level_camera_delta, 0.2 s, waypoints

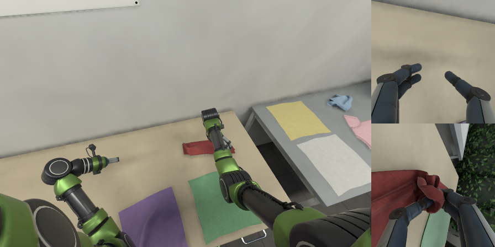R 232 762 413, 64 57 -52, 45 -82 -36, 0, tips 0 -5 140, 12 10 145, -12 9 145. L -370 699 311, 0 89 46, 97 -12 22, 45, tips 0 32 146, 12 -31 147, -12 -31 146. Base. Head 0 52. Camera 1598, 0 78 62, 100 0 0

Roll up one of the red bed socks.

R491508508491500488500t500518489i500481491m500481490 L500500500500500500499t500500500i500501500m500500500 B500500500 E501500
